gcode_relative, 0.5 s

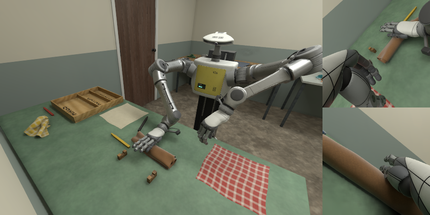R 816 -40 811, 61 -2 -79, 79 -2 61, 39, tips 31 105 100, 28 154 105, 5 166 110, -19 156 106. L 663 198 944, 0 0 -100, -89 45 0, 32, tips 15 -27 134, 25 -75 135, 6 -75 136, -11 -75 132. Base. Camera 1235 318 1410, -72 -49 -50, -58 82 3

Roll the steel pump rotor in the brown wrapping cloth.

T1 G91 G1 X27.1 Y-0.8 Z0.4 A0.0 B0.0 C0.0 S39.9
T1 M100 (thumb) 0.5 -1.3 0.2
T2 G91 G1 X-0.5 Y0.1 Z0.3 A0.0 B0.0 C0.0 S31.7
